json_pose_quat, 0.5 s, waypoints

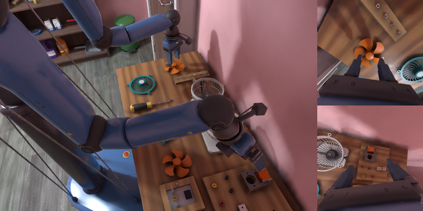R 559 -300 206, 46 -5 -89, 42 -87 27, 94. L 453 339 63, 0 0 -100, -76 -65 0, 47. Base. Camera 336 -557 768, 1 64 -76, 99 -11 -8
{"right": {"position": [0.559, -0.300, 0.206], "rotation": [0.084, 0.940, 0.245, 0.223], "gripper": 0.094}, "left": {"position": [0.453, 0.339, 0.063], "rotation": [0.001, 0.908, -0.419, -0.001], "gripper": 0.047}, "base": [0.000, 0.000, 0.000]}

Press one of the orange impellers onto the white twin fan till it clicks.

{"right": {"position": [0.560, -0.301, 0.207]}, "left": {"position": [0.453, 0.339, 0.053], "rotation": [-0.002, 0.908, -0.419, 0.001]}}
